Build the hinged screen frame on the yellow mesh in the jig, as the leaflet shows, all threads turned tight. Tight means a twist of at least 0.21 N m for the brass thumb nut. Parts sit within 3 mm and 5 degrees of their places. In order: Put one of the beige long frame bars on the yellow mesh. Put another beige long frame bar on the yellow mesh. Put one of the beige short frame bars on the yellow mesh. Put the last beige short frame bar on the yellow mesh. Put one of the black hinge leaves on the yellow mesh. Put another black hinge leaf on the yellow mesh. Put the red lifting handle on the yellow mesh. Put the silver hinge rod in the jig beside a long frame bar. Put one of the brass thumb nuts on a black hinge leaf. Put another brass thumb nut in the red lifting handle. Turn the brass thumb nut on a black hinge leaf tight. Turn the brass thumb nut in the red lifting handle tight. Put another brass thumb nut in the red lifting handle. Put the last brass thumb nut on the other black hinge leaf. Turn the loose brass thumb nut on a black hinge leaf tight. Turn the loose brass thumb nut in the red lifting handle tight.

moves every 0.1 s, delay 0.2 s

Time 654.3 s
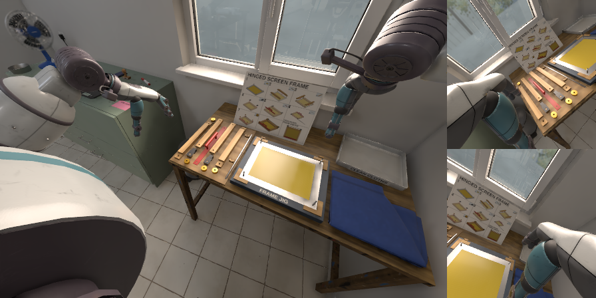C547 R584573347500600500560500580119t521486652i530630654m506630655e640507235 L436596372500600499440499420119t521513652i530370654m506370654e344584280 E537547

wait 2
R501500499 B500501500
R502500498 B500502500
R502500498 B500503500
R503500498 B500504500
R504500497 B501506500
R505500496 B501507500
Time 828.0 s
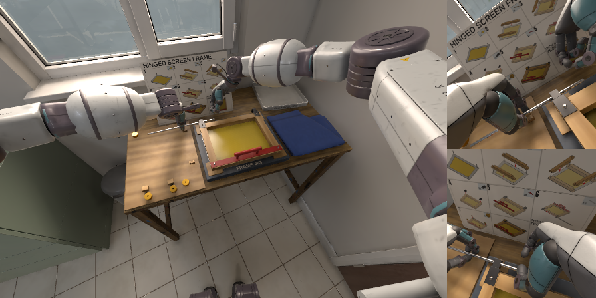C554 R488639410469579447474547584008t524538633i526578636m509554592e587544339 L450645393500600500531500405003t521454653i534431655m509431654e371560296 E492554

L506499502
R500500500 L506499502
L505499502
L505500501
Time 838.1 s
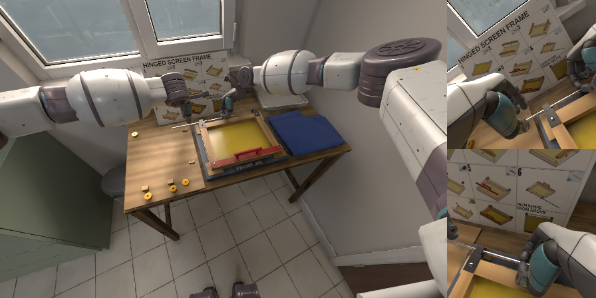C554 R501648409468579447475547585000t524545633i528566636m509556578e595549336 L459631392500600501531500405022t522463653i534421655m509421654e374553300 E492554

R506500502 L496498496
R506500502 L496498496
R506500501 L496497496
R506500501 L497497496
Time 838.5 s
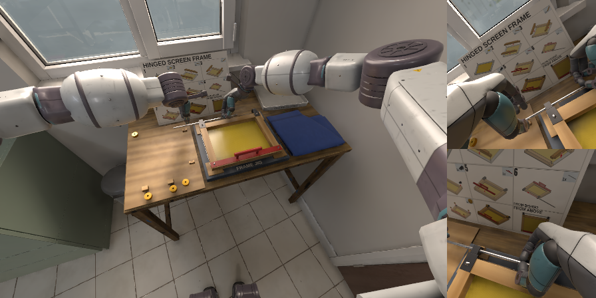C554 R502648409468579447475547585000t524545633i528566636m509556578e596549336 L458631391500600501531500405022t522463653i534421655m509421654e372553299 E492554

R506500502 L497498496
R505500502 L497498497
R505500502 L496498497
R506500502e502498500 L496498496
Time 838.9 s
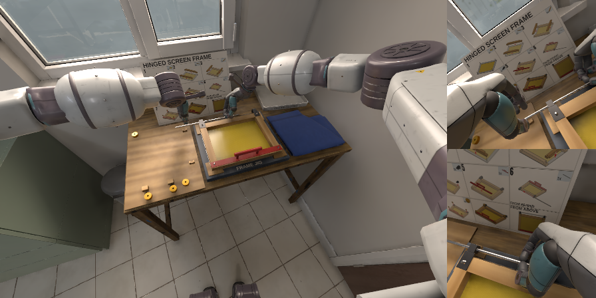C554 R505648410468579447475547585000t524545633i528566636m509556578e597549335 L456629389500600500531500405022t522463653i534421655m509421654e370553298 E492554

R506500502e502498500 L496498495e495495497
R505500501e502499499 L496498496
R505499501 L497497497
R506500502 L497498496
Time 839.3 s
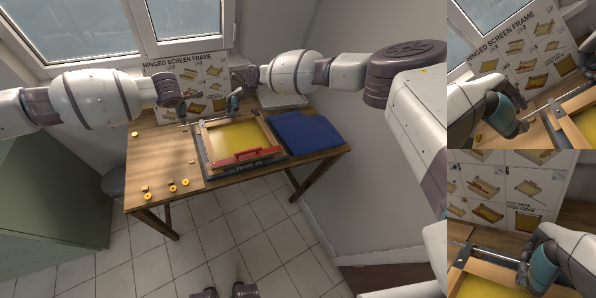C554 R507648411468579447475547585000t524545633i528566636m509556578e598549335 L455629387500600500531500405022t522463653i534421655m509421654e369551296 E492554

R506501502
R505500502
R505500501
R506500501
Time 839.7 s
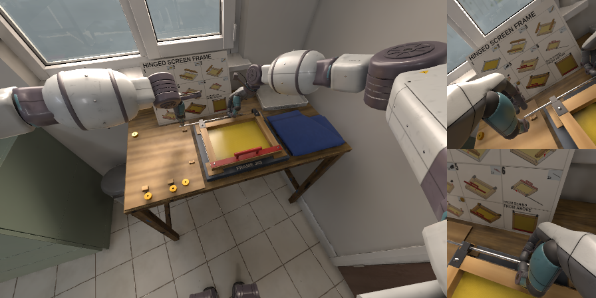C554 R510648412468579447475547585000t524545633i528566636m509556578e599549334 L454628386500600500531500405022t522463653i534421655m509421654e367551295 E492554

R506500501
R506500502
R506500502
R506500502
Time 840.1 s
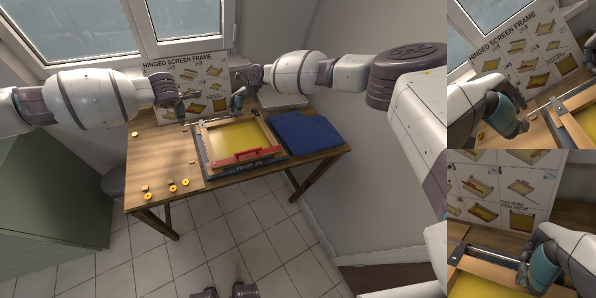C554 R512648412468579447475547585000t524545633i528566636m509556578e600550334 L454628386500600500531500405022t522463653i534421655m509421654e367551295 E492554

R505500502
R505500502
R505499501
R506499501
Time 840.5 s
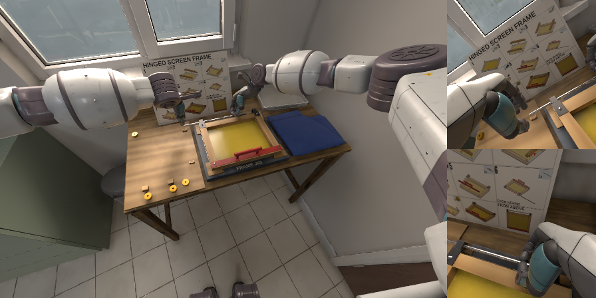C554 R514648413468579447475547585000t524545633i528566636m509556578e601550333 L454628386500600500531500405022t522463653i534421655m509421654e367551295 E492554

R505500502
R506500502
R505500501
R505499501
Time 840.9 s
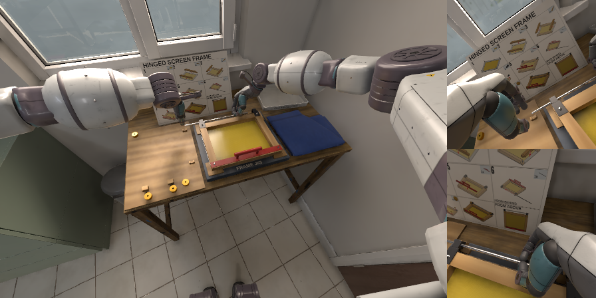C554 R517648414468579447475547585000t524545633i528566636m509556578e602551333 L454628386500600500531500405022t522463653i534421655m509421654e367551295 E492554

R503500501
hold
hold
hold
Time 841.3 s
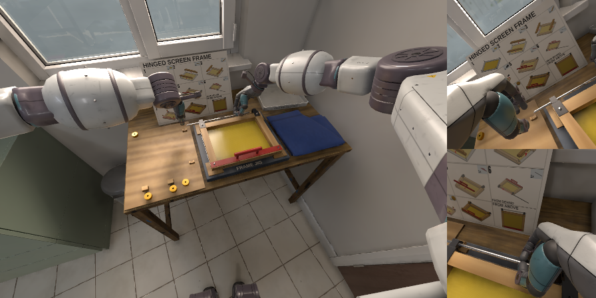C554 R518648414468579447475547585000t524545633i528566636m509556578e603551333 L454628386500600500531500405022t522463653i534421655m509421654e367551295 E492554

R501500500
R503499501e500497500
R505499501e501497500
R505500502
R505501501 L500500500
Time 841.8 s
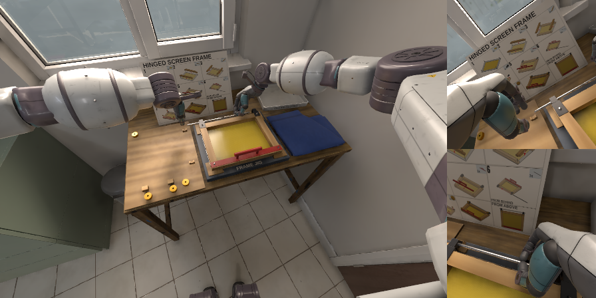C554 R519648414468579447475547585000t524545633i528566636m509556578e603551333 L454628386500600500531500405022t522463653i534421655m509421654e367551295 E492554

R505500502
R505500501t500505498
R503500500
R502499501
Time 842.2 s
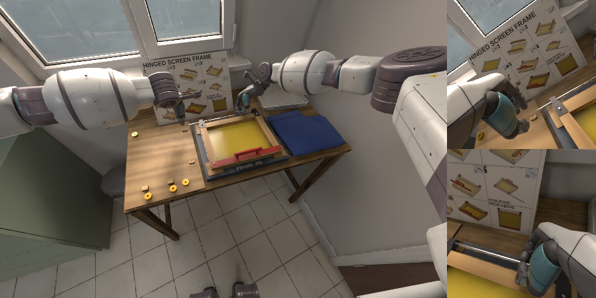C554 R521648415468579447475547585000t524545633i528566636m509556578e603550332 L454628386500600500531500405022t522463653i534421655m509421654e368551295 E492554

R503500501
R504500501
R505500501
R505500502
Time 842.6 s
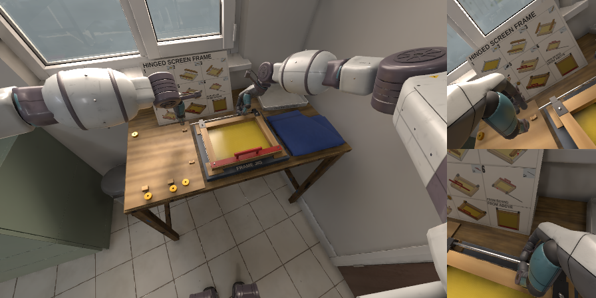C554 R523648415468579447475547585000t524545633i528566636m509556578e604551332 L454628386500600500531500405022t522463653i534421655m509421654e368551295 E492554

R504500502
R504500501
R505500501
R505500501
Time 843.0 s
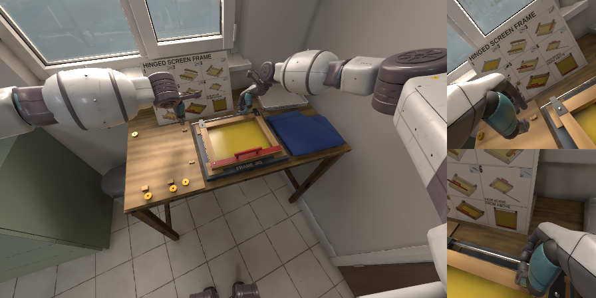C554 R524648416468579447475547585000t524545633i528566636m509556578e604551332 L454628386500600500531500405022t522463653i534421655m509421654e368551295 E492554

R505500501i501494497
R500500500t501506497i502493496
Rt501507497
hold
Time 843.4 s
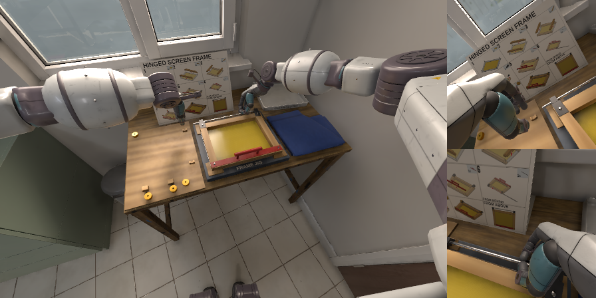C554 R526648416468579447475547585000t524545633i528566636m509556578e605551332 L454628386500600500531500405022t522463653i534421655m509421654e368551295 E492554

hold
Ri500492495
hold
Rt500508497i501491495
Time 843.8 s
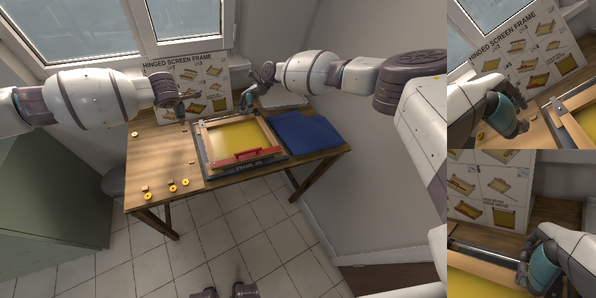C554 R525648416468579447475547585000t525545633i528566636m509556578e605551332 L454628386500600500531500405022t522463653i534421655m509421654e368551295 E492554

R499501499t501507497i502492496
R497501498t500504498i501495497
R496501498
R496500499500500501500t500505498
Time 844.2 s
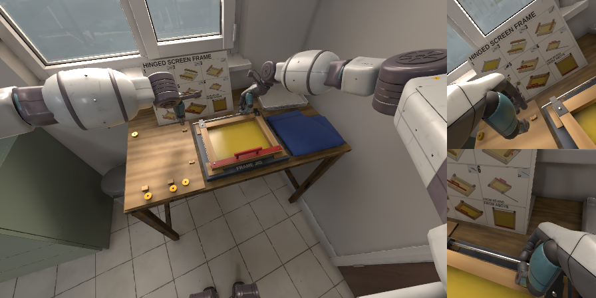C554 R525648416468579447475547585000t525545633i528566636m509556578e605551332 L454628386500600500531500405022t522463653i534421655m509421654e367551295 E492554

hold
hold
hold
R497498499
R495497499
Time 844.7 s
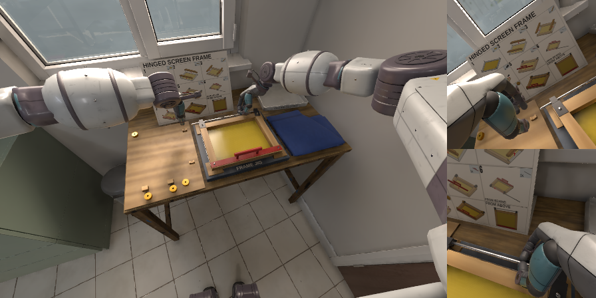C554 R524648416468578447474547585000t524545633i528566636m509556578e604552332 L454628386500600500531500405022t522463653i534421655m509421654e367551295 E492554

R495497500
hold
hold
hold
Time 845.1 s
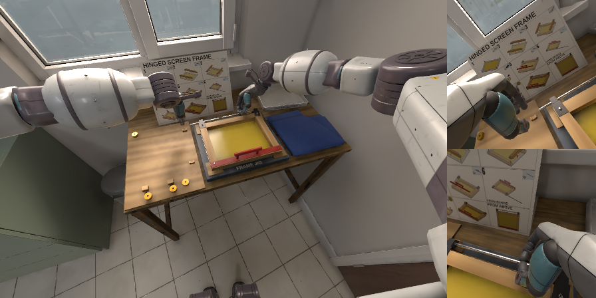C554 R522647416468578447474547585000t524545633i528566636m509556578e604551332 L454628386500600500531500405022t522463653i534421655m509421654e368551295 E492554

R501500500
R502499500
R503499500
R503499501
R503500501
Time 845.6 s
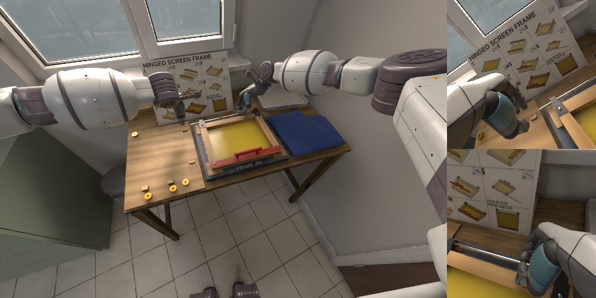C554 R523647416468578447474547585000t524545633i528566636m509556578e604551332 L454628386500600500531500405022t522463653i534421655m509421654e368551295 E492554

hold
R502500500
R503499501
R505500501
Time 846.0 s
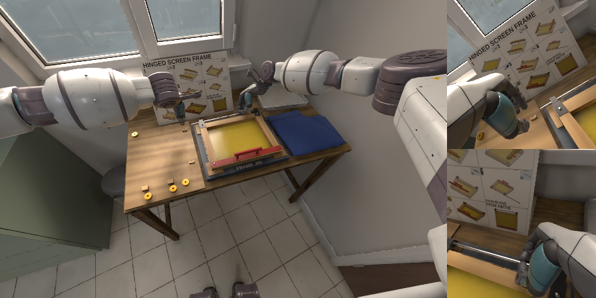C554 R524647416468578447474547585000t524545633i528566636m509556578e605551332 L454628386500600500531500405022t522463653i534421655m509421654e368551295 E492554

R505500501
R500500500i501493496
Rt501506497
hold
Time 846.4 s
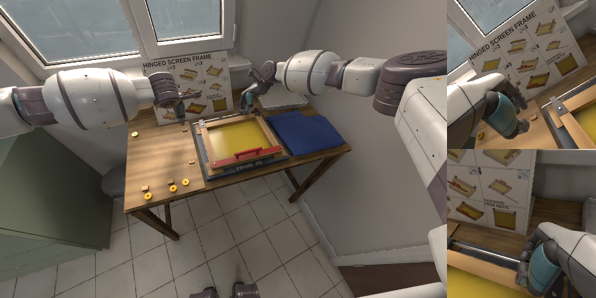C554 R525647416468578447474547585000t524545633i528566636m509556578e605552331 L454628386500600500531500405022t522463653i534421655m509421654e368551295 E492554

hold
hold
hold
R499500499t500505498i501494497
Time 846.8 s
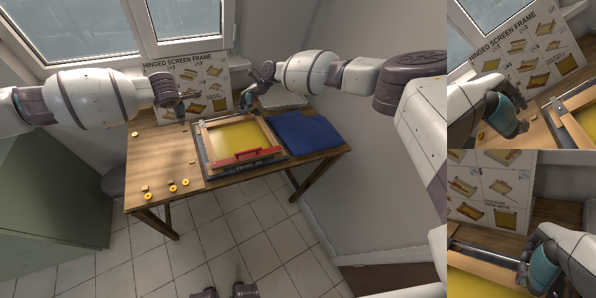C554 R524647416468578447474547585000t524545633i528566636m509556578e605552332 L454628386500600500531500405022t522463653i534421655m509421654e368551295 E492554

R497500499t500504498i501495497
R496500499500500499500
R496499499
hold
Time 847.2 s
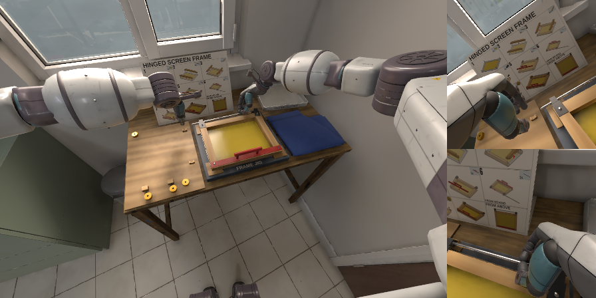C554 R524647416468578447474547585000t524545633i528566636m509556578e605552332 L454628386500600500531500405022t522463653i534421655m509421654e367551295 E492554

hold
R500500500t500505497i501494496
Rt501506497i502493496
Rt501508497i502491495
R501499500t501509496i502490494
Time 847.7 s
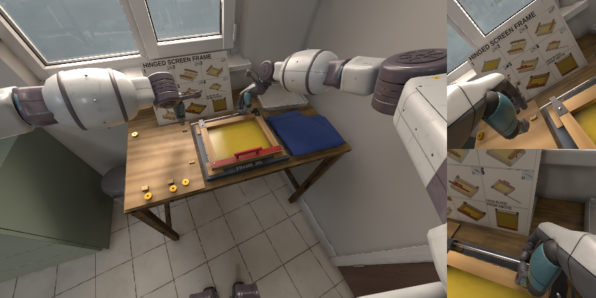C554 R523647416468579447475547585000t524545633i528566636m509556578e604551332 L454628386500600500531500405022t522463653i534421655m509421654e367551295 E492554

R502498500t501510495
R503498500i502489493
hold
R503500501
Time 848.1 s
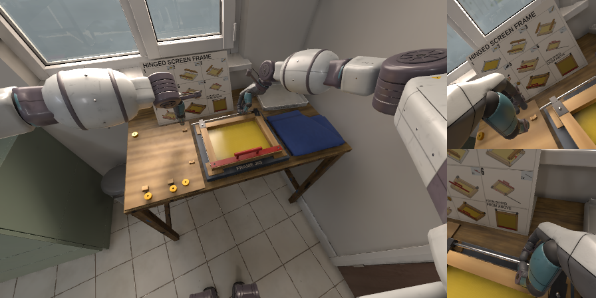C554 R523647416468579447475547585000t524545633i528566636m509556578e605551332 L454628386500600500531500405022t522463653i534421655m509421654e368551295 E492554

R504500501
R505500501
R504500501
R500500500
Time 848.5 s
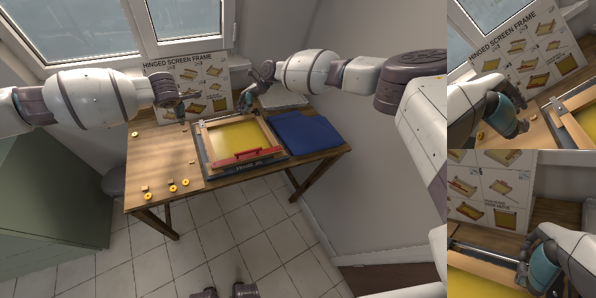C554 R525647416468579447475547585000t525545634i531566636m509556578e605551331 L454628386500600500531500405022t522463653i534421655m509421654e368551295 E492554

hold
hold
hold
hold
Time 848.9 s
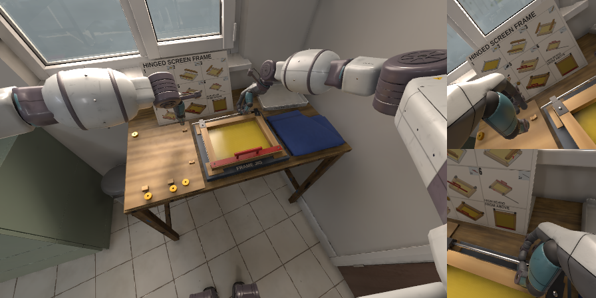C554 R525647416468579447475547585000t525545634i531566636m509556578e605551331 L454628386500600500531500405022t522463653i534421655m509421654e368551295 E492554

hold
R499500499500500501500
R498500499
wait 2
R500500500
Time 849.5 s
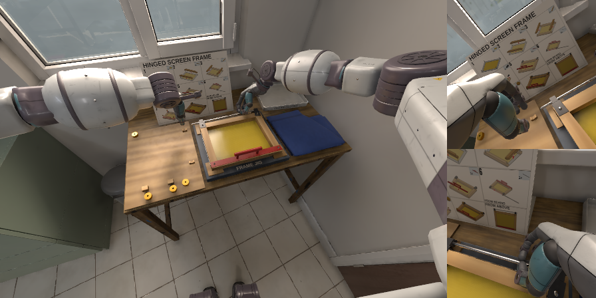C554 R524647416468579447475547585000t525545634i531566636m509556578e605552331 L454628386500600500531500405022t522463653i534421655m509421654e367551295 E492554

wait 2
R501500500
R502500501t502511494
R504500501
R504499501
R504499501
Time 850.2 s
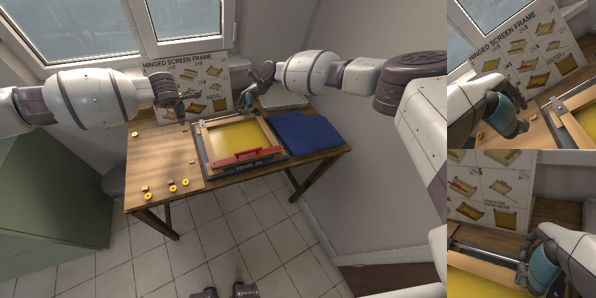C554 R525647416468579447475547585000t525545634i531566636m509556578e605552331 L454628386500600500531500405022t522463653i534421655m509421654e368551295 E492554

R500500500
hold
R499499499
hold
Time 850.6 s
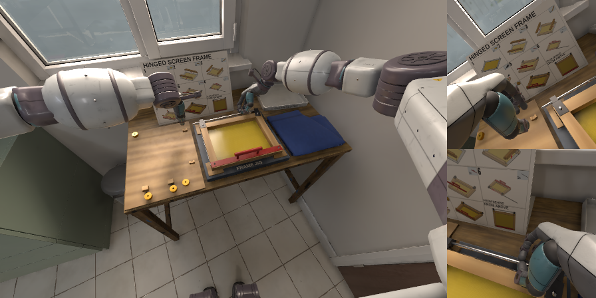C554 R525647416468579447475547585000t526545634i531566636m509556578e606552331 L454628386500600500531500405022t522463653i534421655m509421654e368551295 E492554

hold
hold
R499499500
R498499500500499500500
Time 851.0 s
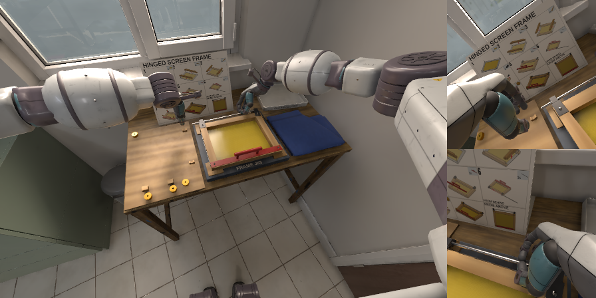C554 R525647416468579447475547585000t526545634i531566636m509556578e605552331 L454628386500600500531500405022t522463653i534421655m509421654e368551295 E492554

hold
hold
hold
R501500500
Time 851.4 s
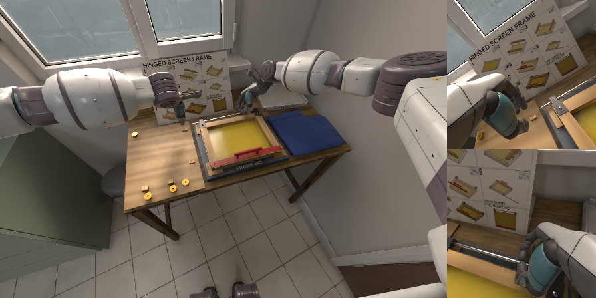C554 R525647416468579447474547585000t526545634i531566636m509556578e605552331 L454628386500600500531500405022t522463653i534421655m509421654e367551295 E492554

R502500500
R504500500
R504500501
R500500500
hold
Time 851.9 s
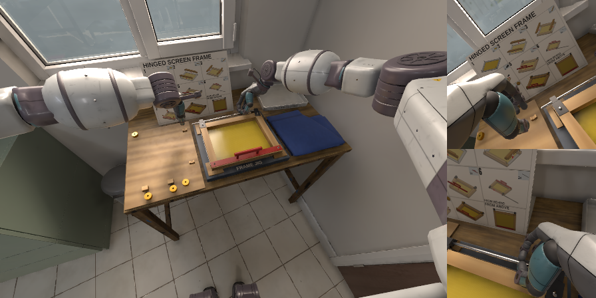C554 R525647416468579447474547585000t526545634i531566636m509556578e605552331 L454628386500600500531500405022t522463653i534421655m509421654e368551295 E492554

hold
hold
hold
hold
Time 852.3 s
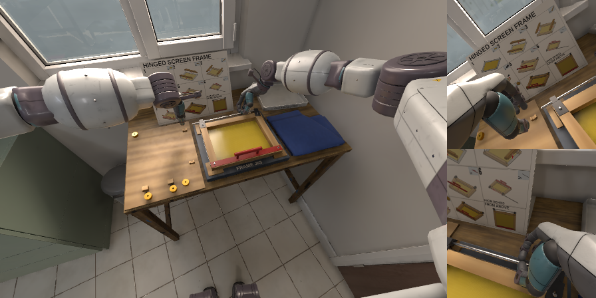C554 R525647416468579447474547585000t526545634i531566636m509556578e605552331 L454628386500600500531500405022t522463653i534421655m509421654e367551295 E492554

Rt503511494
R500499500
R499499499
hold
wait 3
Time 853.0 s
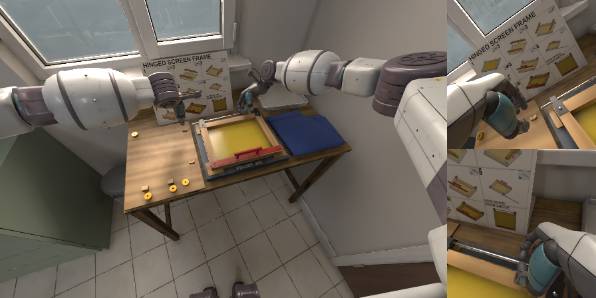C554 R525647416468579447474547585000t526544634i531566636m509556578e605552331 L454628386500600500531500405022t522463653i534421655m509421654e368551295 E492554

R502500501
R503500501
R504500501
R505499501
R506499502
R500500500
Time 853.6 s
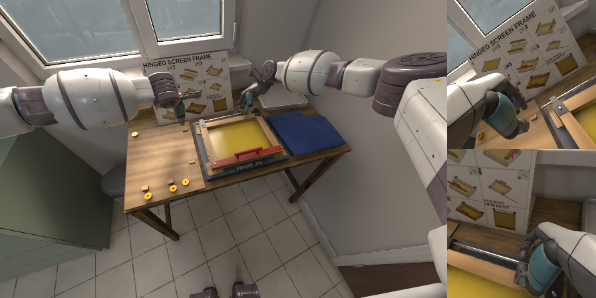C554 R525647416468579447474547585000t527544634i531566636m509556578e605552331 L454628386500600500531500405022t522463653i534421655m509421654e368551295 E492554

hold
hold
R500499500
hold
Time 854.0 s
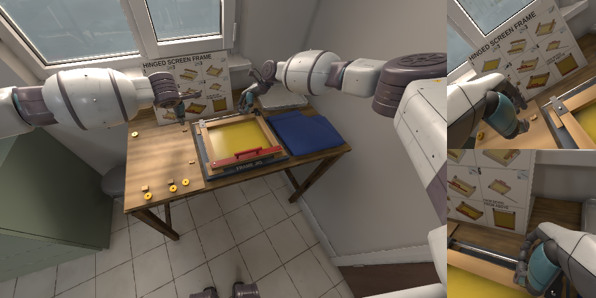C554 R526647416468579447474547585000t528544634i531566636m509556578e605553331 L454628386500600500531500405022t522463653i534421655m509421654e367551295 E492554

hold
R499500500t501512493i499490494
R498500500501501500500
hold
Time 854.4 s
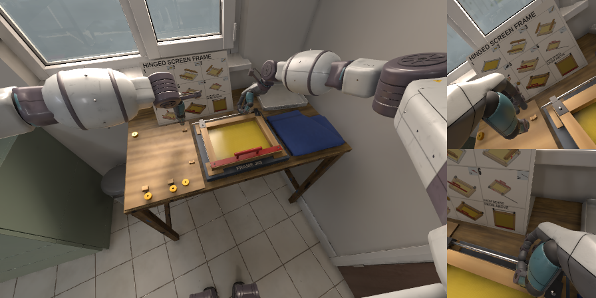C554 R526647416468579447474547585000t528544634i531566636m509556578e606553331 L454628386500600500531500405022t522463653i534421655m509421654e368551295 E492554

R500499500500500500500i500491495
hold
hold
hold
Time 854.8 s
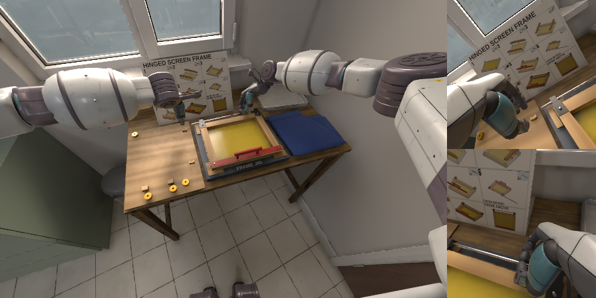C554 R525647417468579448475546585000t527545633i527566636m509556578e606552331 L454628386500600500531500405022t522463653i534421655m509421654e368551295 E492554

hold
R502500500
R504500501
R505500501
R504500501
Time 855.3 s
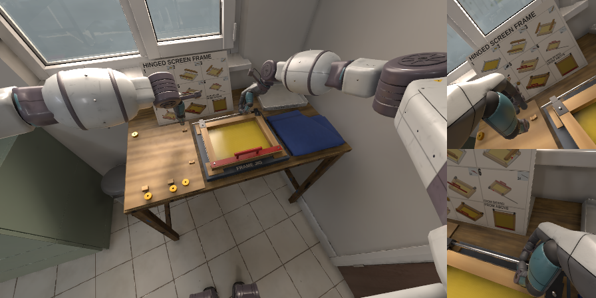C554 R525647417468579448475546585000t527545633i527566637m509556578e606552331 L454628386500600500531500405022t522463653i534421655m509421654e368551295 E492554

R504500502
R505500502
R505499501
R504499501
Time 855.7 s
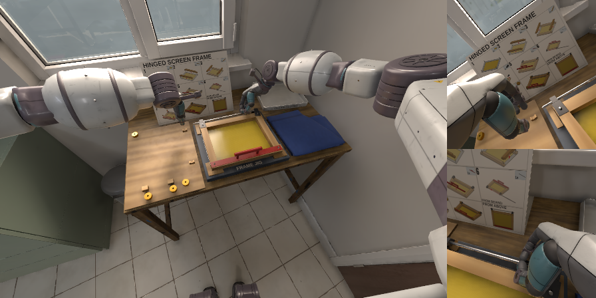C554 R527647417468579448475546585000t527545633i527566637m509556578e606553331 L454628386500600500531500405022t522463653i534421655m509421654e368551295 E492554

Rt501510495i502490494
hold
hold
hold
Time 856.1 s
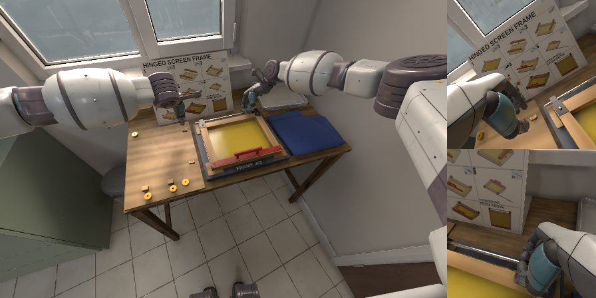C554 R529647417468579448475546585000t527545633i527567637m509556578e607553330 L454628386500600500531500405022t522463653i534421655m509421654e367551295 E492554

hold
hold
R499499500
hold
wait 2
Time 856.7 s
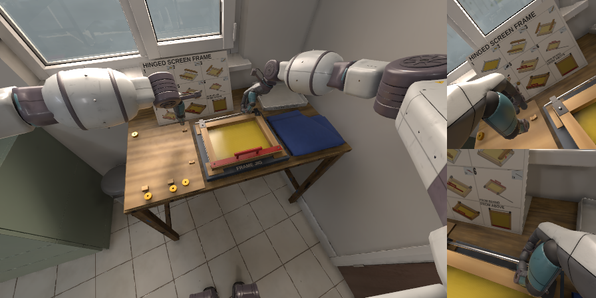C554 R528647417468579448475546585000t527545633i527567637m509556578e606553331 L454628386500600500531500405022t522463653i534421655m509421654e367551295 E492554

R500499500
R499498500
hold
Rt500510495i503489493
R499499499
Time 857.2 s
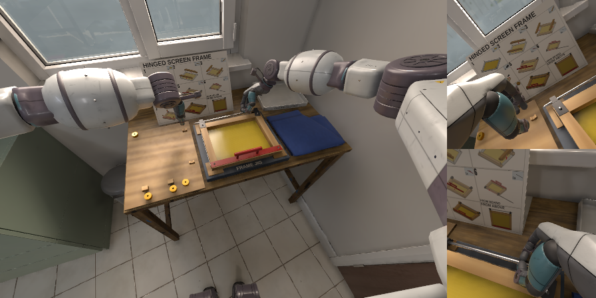C554 R528647417468579448475546585000t527545633i527566637m509556578e606553331 L454628386500600500531500405022t522463653i534421655m509421654e367551295 E492554

R498499499
R498500499
R498500499
R498500498
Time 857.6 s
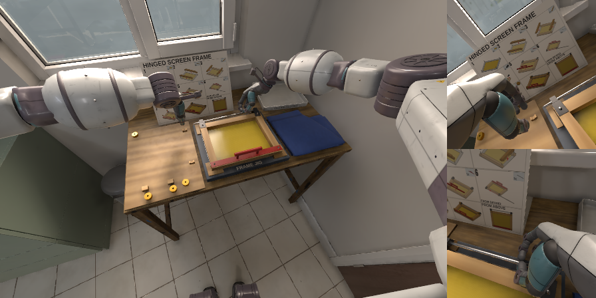C554 R527646417468579448475546585000t526544634i533565635m509556578e606553331 L454628386500600500531500405022t522463653i534421655m509421654e367551295 E492554

R497499499
R498499499
R498500499
R499500499t502512493i497491495
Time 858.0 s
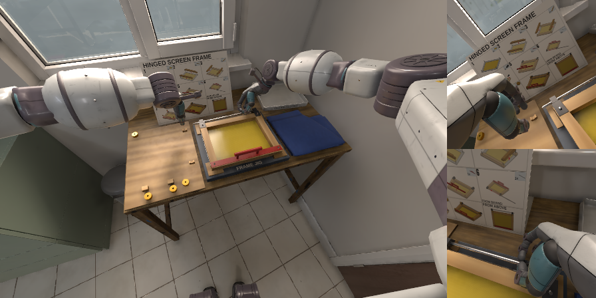C554 R526646417468579448475546585000t526544634i533564635m509556578e606553331 L454628386500600500531500405022t522463653i534421655m509421654e367551295 E492554

R499500499
R500500499
R500501499
hold
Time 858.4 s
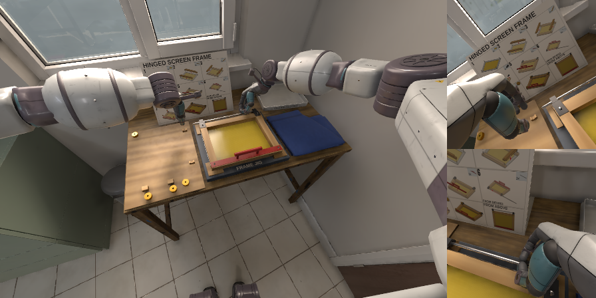C554 R526647417468579448475546585000t525544634i527566636m509556578e606553331 L454628386500600500531500405022t522463653i534421655m509421654e368551295 E492554

R500501499
hold
hold
hold
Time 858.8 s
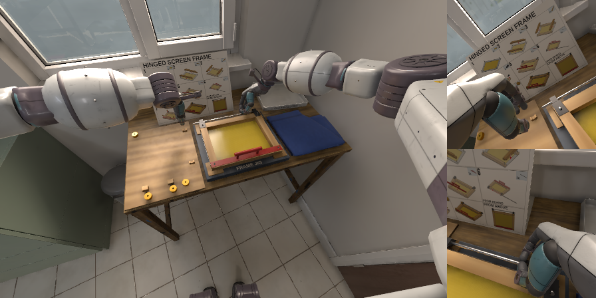C554 R526647417468579448475546585000t526544634i527566637m509556578e606553331 L454628386500600500531500405022t522463653i534421655m509421654e368551295 E492554

R501500500
R503500500
R504500501
R505500501
R499500499
hold
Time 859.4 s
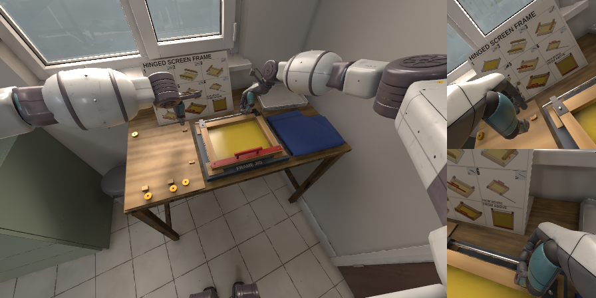C554 R527647417468579447475546585000t526544634i527566637m509556578e606553331 L454628386500600500531500405022t522463653i534421655m509421654e368551295 E492554

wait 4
R499500499
R498500499
hold
hold
